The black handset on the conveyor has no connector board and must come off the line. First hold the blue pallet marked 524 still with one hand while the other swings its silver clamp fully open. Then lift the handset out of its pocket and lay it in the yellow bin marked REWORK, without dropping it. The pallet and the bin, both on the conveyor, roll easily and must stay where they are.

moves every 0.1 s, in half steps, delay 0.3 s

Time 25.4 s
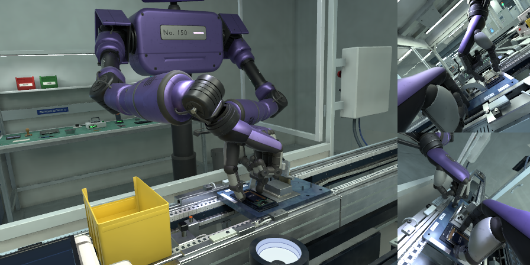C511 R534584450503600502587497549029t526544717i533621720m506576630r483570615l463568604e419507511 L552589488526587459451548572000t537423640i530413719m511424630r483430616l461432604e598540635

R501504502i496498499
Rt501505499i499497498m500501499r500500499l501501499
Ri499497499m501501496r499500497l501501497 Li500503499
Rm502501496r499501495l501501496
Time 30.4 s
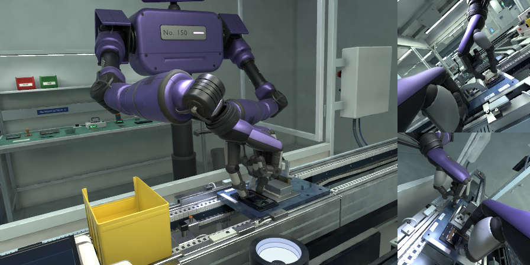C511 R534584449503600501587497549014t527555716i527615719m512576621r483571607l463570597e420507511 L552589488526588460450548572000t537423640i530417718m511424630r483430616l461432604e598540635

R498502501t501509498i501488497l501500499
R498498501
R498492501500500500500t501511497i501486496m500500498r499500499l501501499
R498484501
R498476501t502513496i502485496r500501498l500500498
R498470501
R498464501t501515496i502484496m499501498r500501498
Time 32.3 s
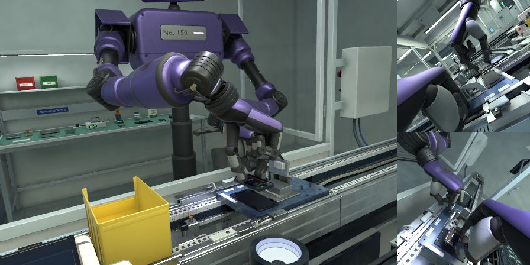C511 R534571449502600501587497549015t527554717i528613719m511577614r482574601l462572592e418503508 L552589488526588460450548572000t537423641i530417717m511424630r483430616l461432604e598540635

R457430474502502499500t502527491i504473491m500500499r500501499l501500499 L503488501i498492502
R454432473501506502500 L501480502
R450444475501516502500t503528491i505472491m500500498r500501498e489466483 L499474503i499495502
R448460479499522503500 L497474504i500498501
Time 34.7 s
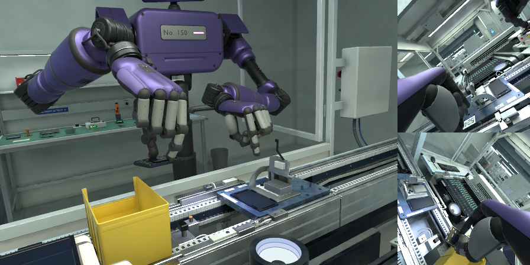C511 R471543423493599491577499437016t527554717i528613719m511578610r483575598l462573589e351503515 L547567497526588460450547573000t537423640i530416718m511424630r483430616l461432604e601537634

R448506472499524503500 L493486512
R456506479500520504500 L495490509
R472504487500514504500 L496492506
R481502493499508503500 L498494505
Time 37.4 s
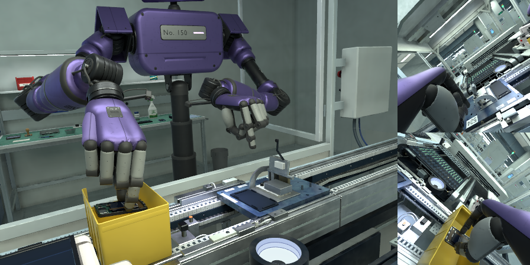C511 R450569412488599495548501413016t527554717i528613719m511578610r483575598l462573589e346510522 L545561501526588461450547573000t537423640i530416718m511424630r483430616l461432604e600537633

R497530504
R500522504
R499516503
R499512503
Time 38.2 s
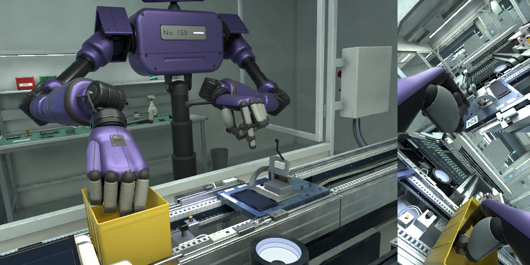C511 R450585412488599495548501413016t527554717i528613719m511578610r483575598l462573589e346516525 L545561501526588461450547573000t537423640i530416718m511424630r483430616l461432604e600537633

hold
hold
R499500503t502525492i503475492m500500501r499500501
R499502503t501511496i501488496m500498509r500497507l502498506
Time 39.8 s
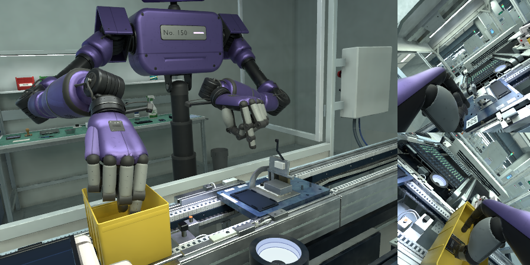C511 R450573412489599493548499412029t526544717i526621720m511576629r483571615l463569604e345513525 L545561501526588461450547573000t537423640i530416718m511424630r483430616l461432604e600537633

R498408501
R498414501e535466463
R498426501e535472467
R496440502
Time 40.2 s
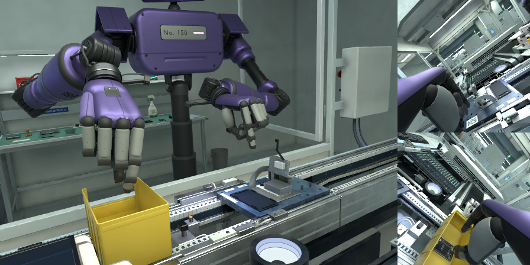C511 R451553412489599493548499412029t526544717i526621720m511576629r483571615l463569604e345507520 L545561501526588461450547573000t537423640i530416718m511424630r483430616l461432604e600537633

R497460504
R497472499
R498486501
hold
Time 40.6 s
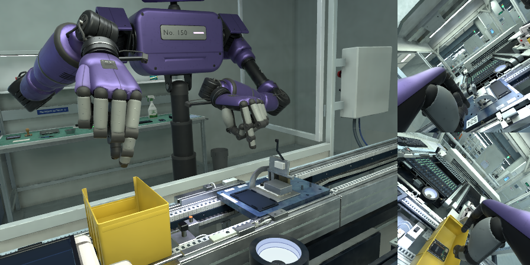C511 R450539412489599493548500413029t526544717i526621720m511576629r483571615l463569604e345501517 L545561501526588461450547573000t537423640i530416718m511424630r483430616l461432604e600537633

R499498503
Ri500499500m499500501
hold
hold
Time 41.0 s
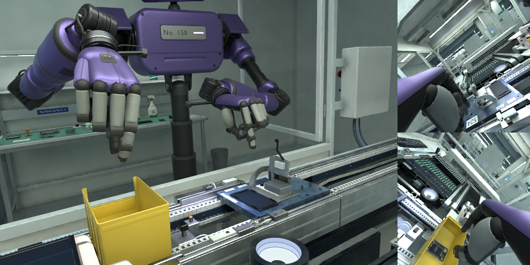C511 R450536412488599494548501413029t526544717i526621720m511576629r483571615l463569604e346500515 L545561501526588461450547573000t537423640i530416718m511424630r483430616l461432604e600537633

Ri500499500
hold
Ri500499500
hold
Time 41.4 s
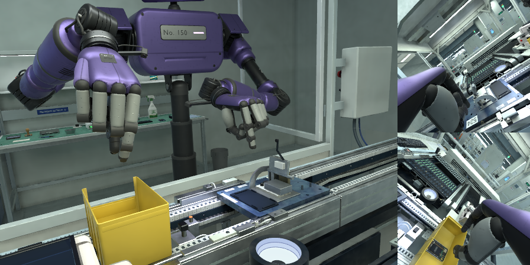C511 R450536412488599494548501413028t526544717i527621720m510576630r483571615l463569604e346500515 L545561501526588461450547573000t537423640i530416718m511424630r483430616l461432604e600537633

Rm499501500
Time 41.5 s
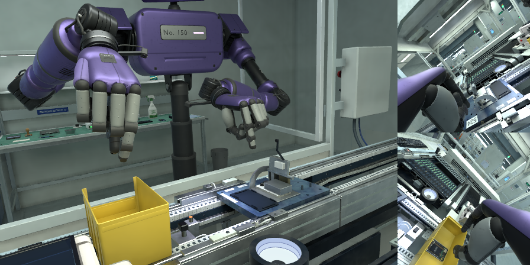C511 R450536412488599494548501413028t526544717i527621720m510576630r483571615l463569604e346500515 L545561501526588461450547573000t537423640i530416718m511424630r483430616l461432604e600537633

hold
Ri501499499
hold
hold
Rm499500500
hold
Rm499500500
Rm499500500
Ri500500501m498500500
Rm499500500
Ri501500500
Ri501500500
Ri502500500m499500500
Ri499500500
Ri499500500
hold
hold
Rm499500501
Ri500500499
Rm498500500
hold
Ri500500501
hold
Ri500499500m499500500
Ri500499499m498501501
hold
Ri500501500
Ri500500501
Rm499500500
Ri500499500m498500500
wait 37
Rr499500500
hold
hold
hold
hold
Rr501500500
hold
hold
hold
hold
hold
hold
hold
hold
hold
hold
Rr499500500
hold
hold
hold
hold
Rr501500500
hold
hold
hold
hold
hold
hold
hold
hold
Rr499500500
hold
hold
hold
hold
Rr501500500
hold
hold
hold
hold
hold
hold
hold
Rr499500500
hold
hold
hold
hold
hold
Rr501500500
hold
hold
hold
hold
hold
Rr499500500
done
